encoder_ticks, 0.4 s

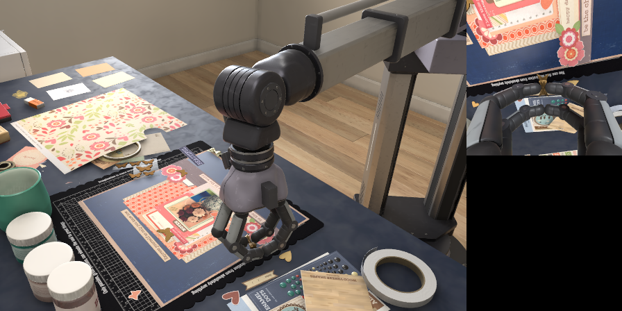R joints 38 217 217 7 -87 -162, 799 -545 38, 12 7 -99, -55 83 -1, 6, tips 18 -12 131, 18 10 131, -18 7 130, -18 -7 130. Torso joints 692. Camera 1282 -530 517, -84 -9 -54, -10 99 0
2480,217,217,2133,1056,206,6,18,-12,131,18,10,131,-18,7,130,-18,-7,130,692

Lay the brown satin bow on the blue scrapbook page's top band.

2530,240,240,2138,1048,173,2,18,-12,130,18,7,130,-18,7,130,-18,-7,130,692
